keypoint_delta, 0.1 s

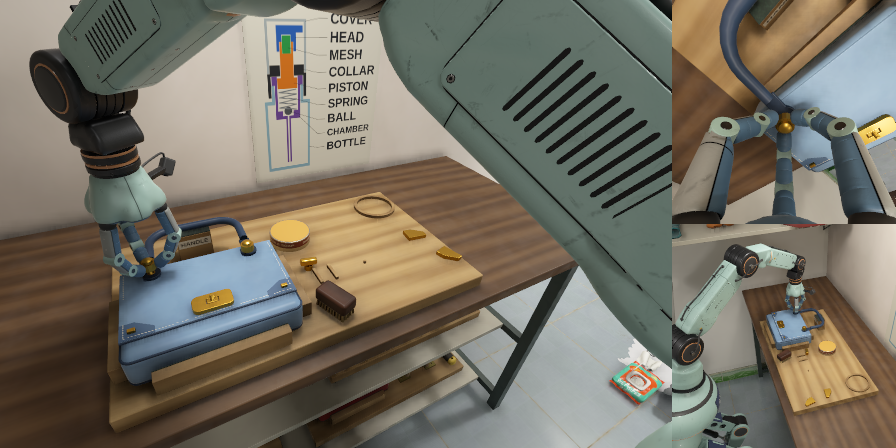R -270 346 402, 0 100 0, 72 0 -69, 17, tips 0 -16 146, 15 8 147, -15 9 147. Base. Camera 462, 2 56 83, 100 -4 0

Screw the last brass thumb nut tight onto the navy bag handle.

R500507500511500490489500510t500503499i495497497m505497497
